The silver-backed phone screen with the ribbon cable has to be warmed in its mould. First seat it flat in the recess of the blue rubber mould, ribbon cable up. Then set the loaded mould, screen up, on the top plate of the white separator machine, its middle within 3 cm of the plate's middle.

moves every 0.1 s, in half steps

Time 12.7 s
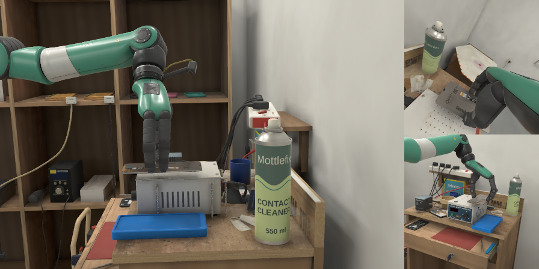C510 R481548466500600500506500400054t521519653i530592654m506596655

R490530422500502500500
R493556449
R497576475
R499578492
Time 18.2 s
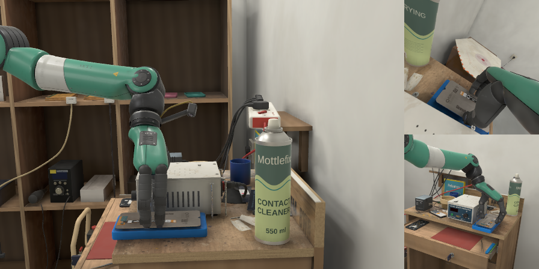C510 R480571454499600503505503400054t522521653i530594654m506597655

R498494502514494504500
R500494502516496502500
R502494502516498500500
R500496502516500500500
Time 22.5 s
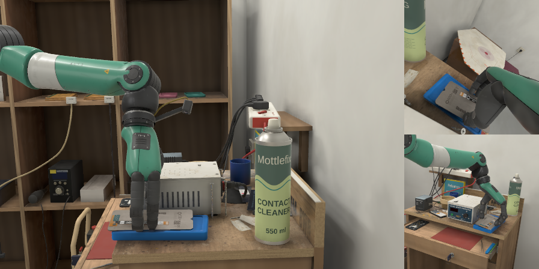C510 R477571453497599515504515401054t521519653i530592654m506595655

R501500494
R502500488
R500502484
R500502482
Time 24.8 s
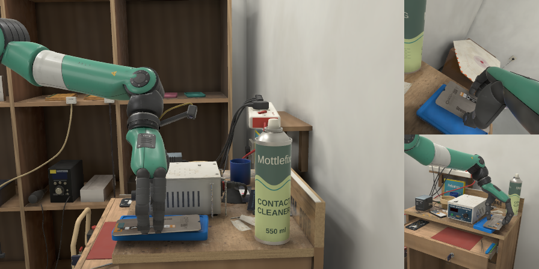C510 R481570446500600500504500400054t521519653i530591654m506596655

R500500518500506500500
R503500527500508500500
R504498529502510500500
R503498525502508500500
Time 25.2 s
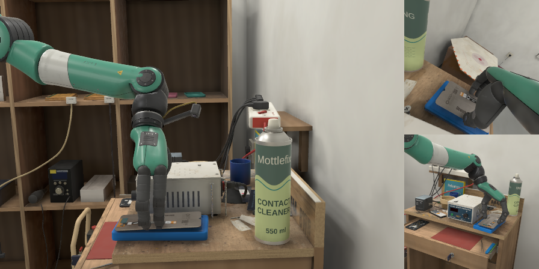C510 R481570452500600501497501400054t521519653i530591654m506596655

R502498514502506500500
R499500508
R500498502500502500500
hold
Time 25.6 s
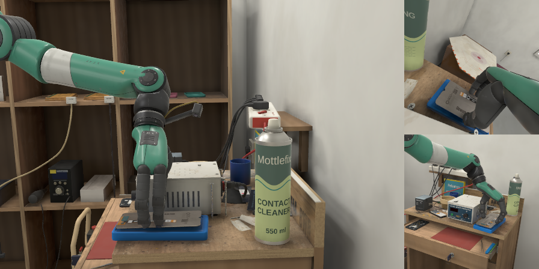C510 R481570453500600501495501400054t521519653i530591654m506596655

R502498500
hold
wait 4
R500500500
R500504500
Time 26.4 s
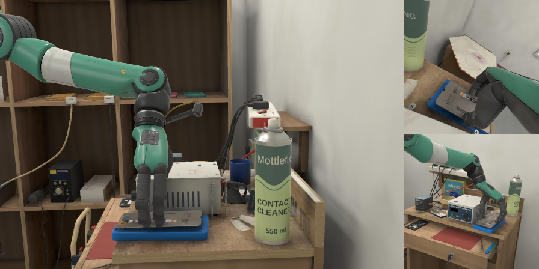C510 R481570453500600501495501400054t521519653i530591654m506596655

R500506500498500500500
R500506500
R500504502
R500504500
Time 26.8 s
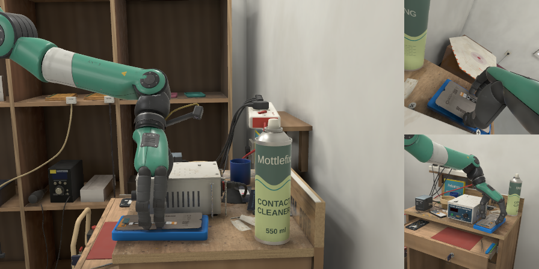C510 R481572453500600500495500400054t521519653i530591654m506596655

R500506500
R500504500
R500506500
hold
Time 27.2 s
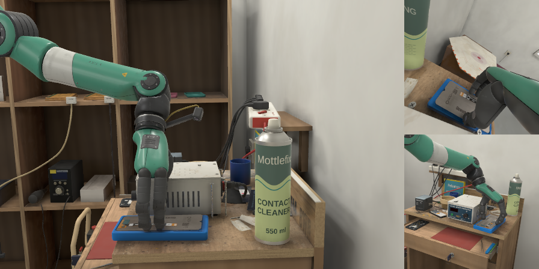C510 R481572453500600500495500400054t521519653i530591654m506595654

R500500500
hold
hold
hold
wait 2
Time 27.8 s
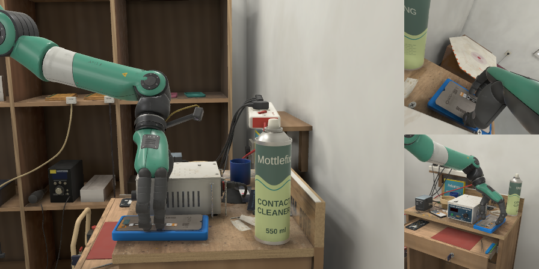C510 R481572453500600500495500400054t521519653i530591654m506595655

R498500500m500496499
Rt501502501i500504501m500504500
Rt500487501i500518501m500516500
R500500500t500477500i500526500m500517501
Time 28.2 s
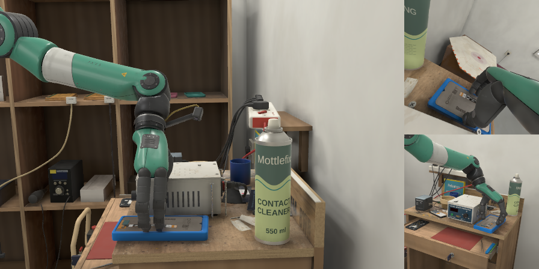C510 R481572453500600500495500400066t521514654i530598655m506604655

Rt500476499i500530499m500522499
Rt500486499i500524498m500513500
Rt499492499i500509499m500511499
Rt498494499i500499501
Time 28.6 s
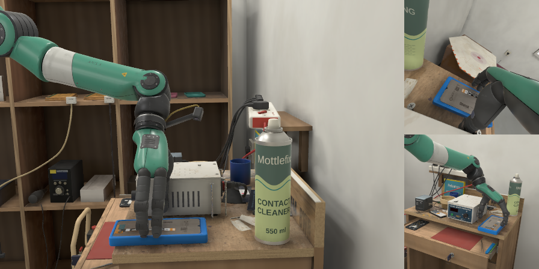C510 R481572453500600500494500400105t524498654i530625654m506621654

Rt497494499m500501500
R500498500m500499500
R500494498t496496499
R499490494501498494500t495497498m500499500
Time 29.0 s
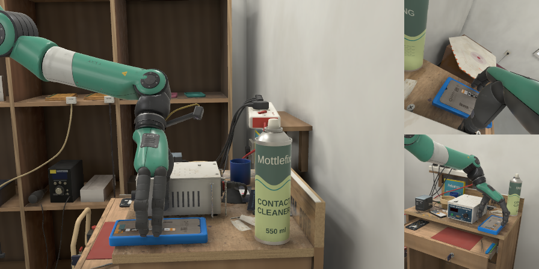C510 R481571452500600501494501400107t523494653i530621655m506621654

R497486492500496488500m500499500
R497490492498496482500t496499499
R497492492499496478500t495499499
R497494492499494474500
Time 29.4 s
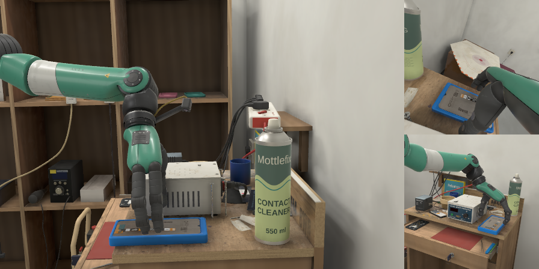C510 R482569450515599500497501400107t520494652i530621655m506621654

R503494492498494469500t497500500
R507496493498494466500t499500500
R509498495498494466500t502502501
R508502497498496467500t503502501
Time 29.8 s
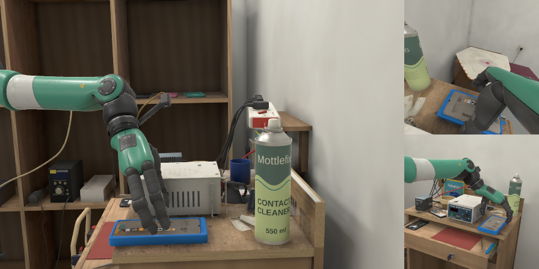C510 R484568449538592500501500400106t519494653i530621655m506621654

R508502499498496469500
R504502501498496471500
R502502500499498476500
R500502500500498486500
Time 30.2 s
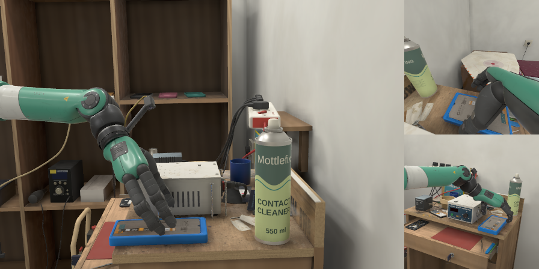C510 R486568449555584501503499400105t521495653i530621655m506621654

hold
R500498500500500498500
hold
hold
Rt500499500i498501500m500490499
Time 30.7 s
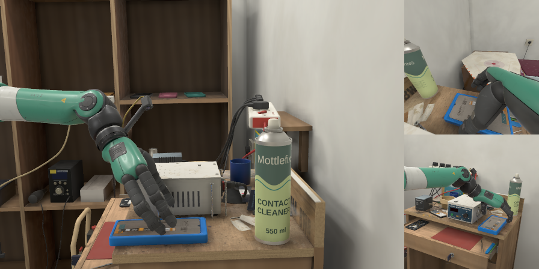C510 R486568449556583501504499400105t521495653i530621655m506620654

Rt501496500i496504499m500462488
Rt500493499i493507498m501445467
Rt501492499i494507498m503447450
Rm504470452
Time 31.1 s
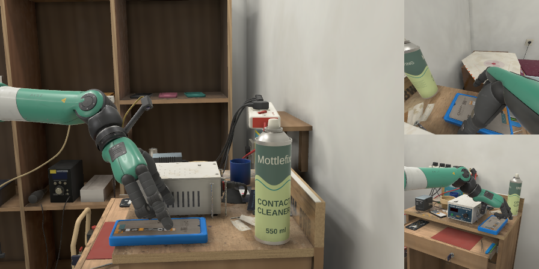C510 R486568449556583501504499400086t521487652i523629653m508560614

Rt500497499
Rm500498489
Rm500499496
Ri499500500m500500498
hold
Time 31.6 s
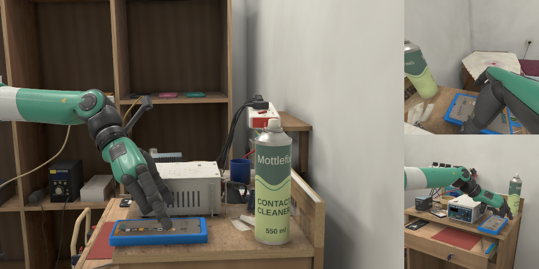C510 R486568449556583501504499400086t521486652i522630653m508554593

hold
R491508495
R483518492
R479528493
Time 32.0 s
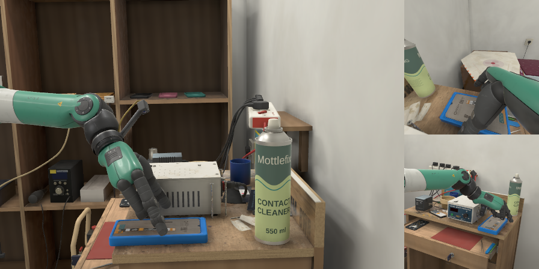C510 R483571448556583501504499400086t521486652i521629653m508555593

R480534495
R486528496
R494516499
R498508500
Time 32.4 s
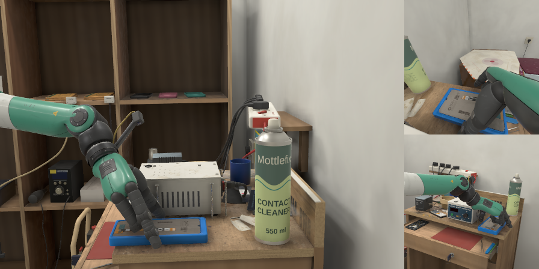C510 R481576448556583501504499400086t521486652i521629653m508555593

hold
hold
R500498500
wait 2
R500500502t500505501i500499500
R499500506t500513502i500494502
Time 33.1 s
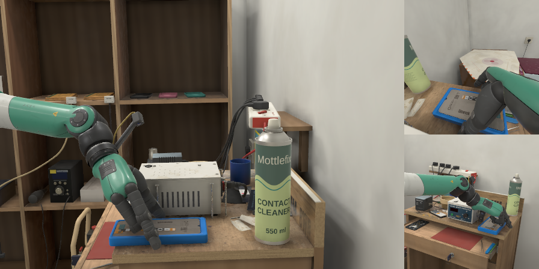C510 R481576448556583501504499400085t521487652i521629653m508555593

R499500506t500517502i500489502
R499500506t500514500i500486501
Rt500511500i500487500
Rt500496500i500491500
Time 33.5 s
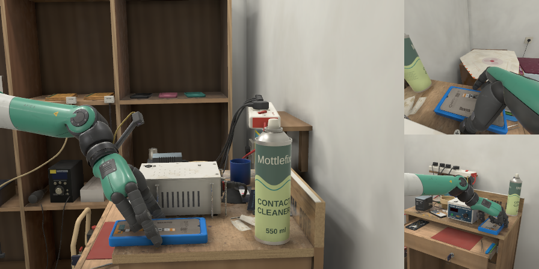C510 R481576449556583501504498400061t521503653i521614655m508555593

Rt500504501i500500501
Rt501516501i501490502m500500497
Rt501529499i502479501m500499496
Rt501532498i502472500
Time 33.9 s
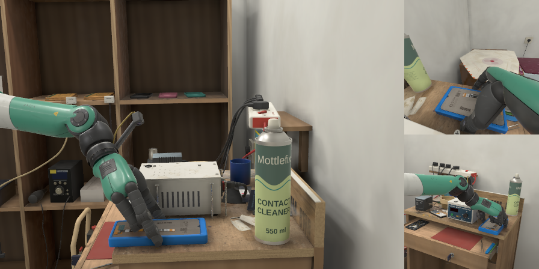C510 R481576449556583501504498400057t521506654i522612656m508554591

Ri502472499m500500496
Ri502472499m500500496
Rt502528498m500500496
Rm500500496
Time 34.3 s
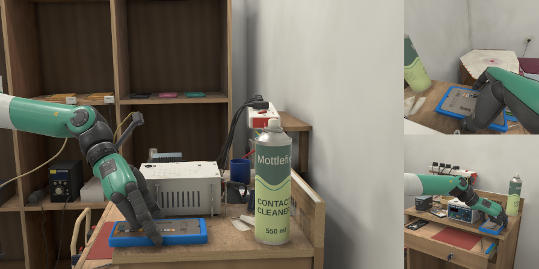C510 R481576449556583501504498400055t521507654i522611656m508554586

R500498500m500500496
R500486500
R500470500m500500496
R502448500
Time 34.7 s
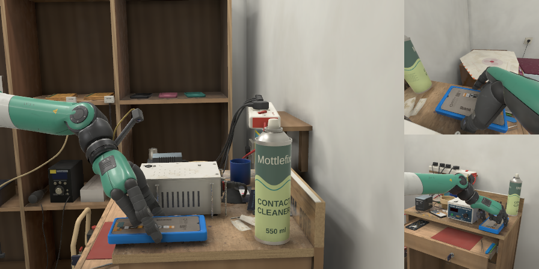C510 R481573449556583501504498400056t521507654i521612656m509554582

R502428502
R501412504m500502498
R501406508
R506416529
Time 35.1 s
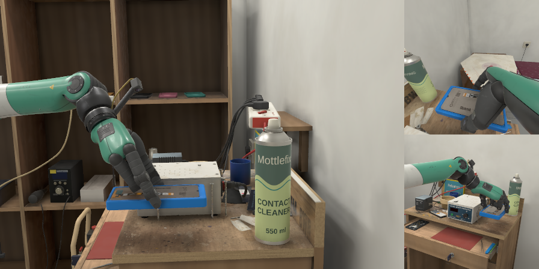C510 R481556450556583501503499400057t521507654i521612655m508556578

R513432554
R518460577
R519484589500502500500
R520498593
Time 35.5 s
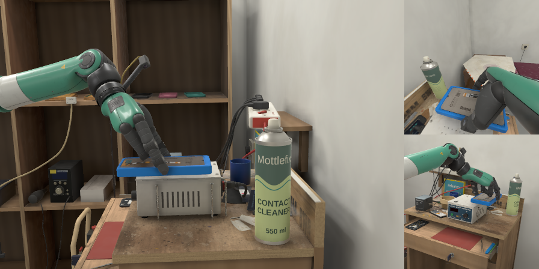C510 R484547465556583500503498400057t521507654i521612655m508556578

R521502589
R516514577
R513522558
R508524533500500500500
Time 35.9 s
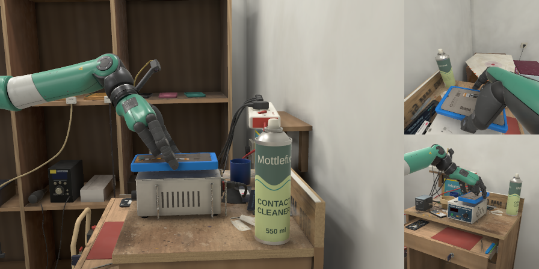C510 R488550482556583500502498400057t521507654i521612655m508556578

R502518512
R500510502
hold
hold
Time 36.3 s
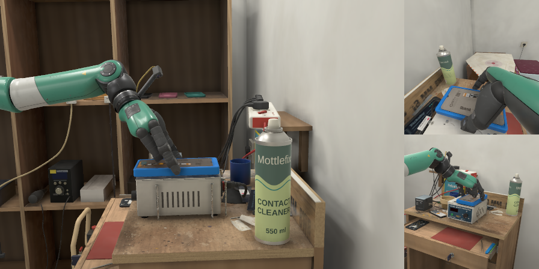C510 R488553484556583499502498400057t521507654i521612655m508556578

hold
R500500500
R500504502498498500500
R502504502
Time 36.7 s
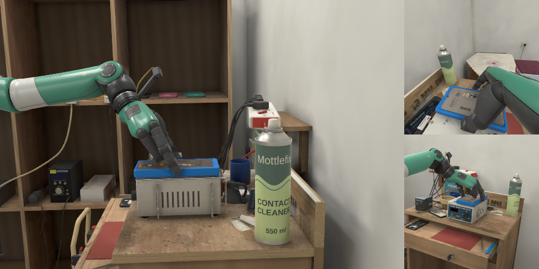C510 R488553484556583499503497400057t521507654i521612655m508556578

R500506500
R500506500
R500498500
hold
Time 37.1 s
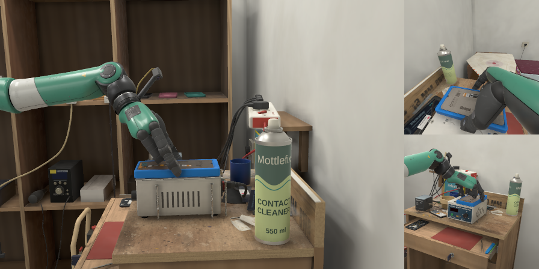C510 R488554484556583500503498400057t522507654i521612655m508556578

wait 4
Rt502528498i502472499
R500500500t501513500i501487501
Rt500499500i500500501
Ri500501500
Rt500498500i500501500
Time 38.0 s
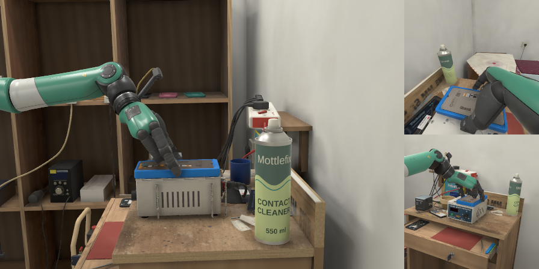C510 R488554484556583499503497400060t521505654i521615656m508556578

Rt500498500i500501500
Rt500497500i500503500
Rt500488500i501509499m500499506
Ri500509499m500499507
Ri500506499m500500507
Ri500501500m500500507
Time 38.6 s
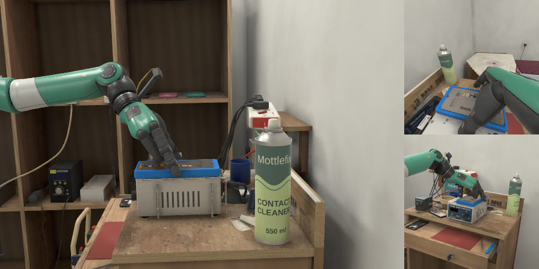C510 R488554484556583499503497400077t521492654i521625654m508555585

Rm500500507
Rm500499506
R498494500
R494484499
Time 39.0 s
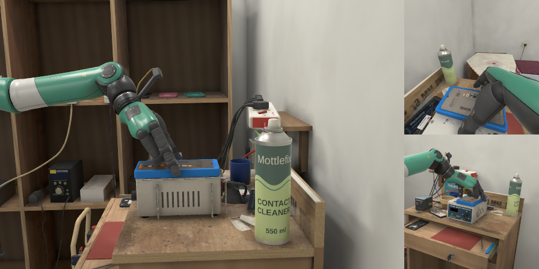C510 R488553484556583499503497400077t521492654i521624654m508554592

R486466500m500500501
R476448499
R464436499
R450432497502500498500
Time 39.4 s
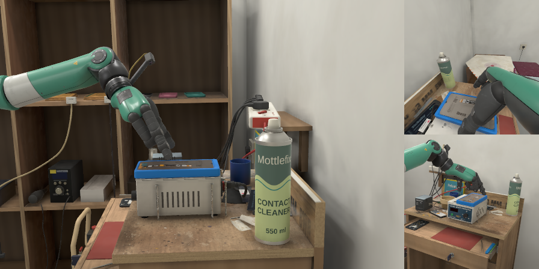C510 R483542484557582499503497400077t521492654i521624654m508554593

R444436497
R446444499502498500500
R458460498502498500500
R470476498
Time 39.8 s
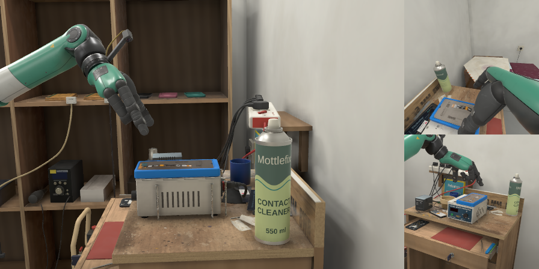C510 R472530483557582501504499400077t521492654i521624654m508554593

R486486500
R494496499500500500500
hold
R500500500
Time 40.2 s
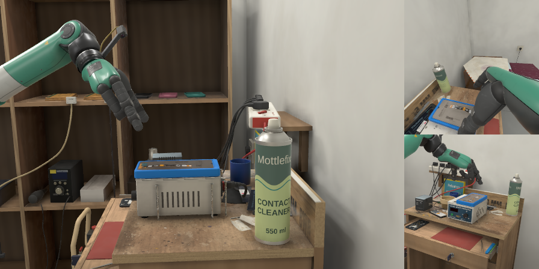C510 R470529483558582501504499400077t521492654i521624654m508554593

hold
hold
hold
hold
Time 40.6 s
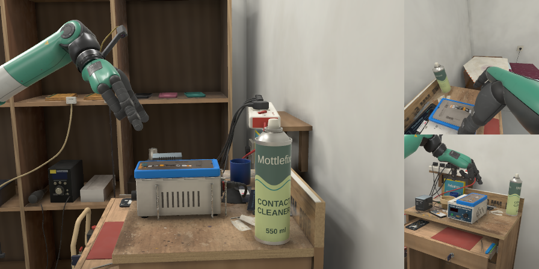C510 R470529483558582501504499400077t521492654i521624654m508554593

hold
hold
hold
hold
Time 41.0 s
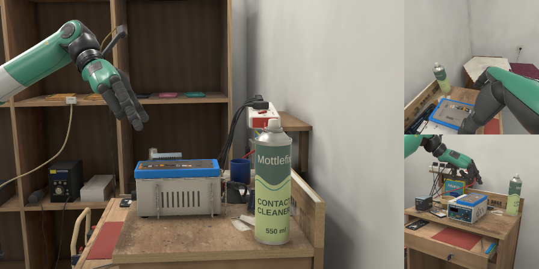C510 R470529483558582501504499400077t521492654i521624654m508554593

done
